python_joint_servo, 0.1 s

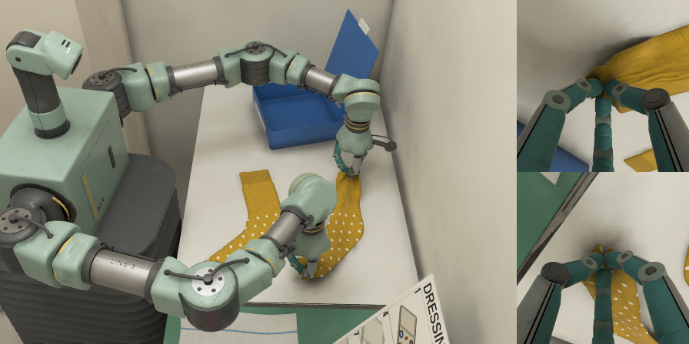R joints 91 15 -87 80 -127 113 98, 554 -41 48, 0 0 -100, -33 94 0, 3, tips 0 -7 148, 9 6 148, -9 6 148. L joints 94 31 -97 57 -119 107 -83, 638 290 46, 0 0 -100, 26 -97 0, 4, tips 0 10 148, 8 -4 149, -9 -5 148. Torso joints 245. Base. Camera 567 -754 1049, -12 70 -70, 99 16 0
right.servo_j([1.580, 0.258, -1.526, 1.389, -2.224, 1.974, 1.716])
right.gripper.move(0.003)
right.move_thumb(0.000, -0.007, 0.148)
right.move_index(0.009, 0.006, 0.148)
right.move_middle(-0.009, 0.006, 0.148)
left.servo_j([1.649, 0.546, -1.688, 0.996, -2.073, 1.866, -1.455])
left.gripper.move(0.004)
left.move_thumb(0.000, 0.010, 0.148)
left.move_index(0.008, -0.004, 0.149)
left.move_middle(-0.009, -0.005, 0.148)
torso.move(0.245)
base.move(0.000, 0.000, 0.000)

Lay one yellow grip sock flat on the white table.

right.servo_j([1.656, 0.327, -1.505, 1.539, -2.184, 2.045, 1.729])
right.gripper.move(0.036)
right.move_thumb(0.000, 0.021, 0.129)
right.move_index(-0.025, -0.015, 0.118)
right.move_middle(0.025, -0.014, 0.119)
left.servo_j([1.735, 0.641, -1.682, 1.266, -2.081, 1.949, -1.287])
left.gripper.move(0.000)
left.move_thumb(0.000, 0.004, 0.145)
left.move_index(-0.001, 0.001, 0.144)
left.move_middle(-0.001, -0.001, 0.144)
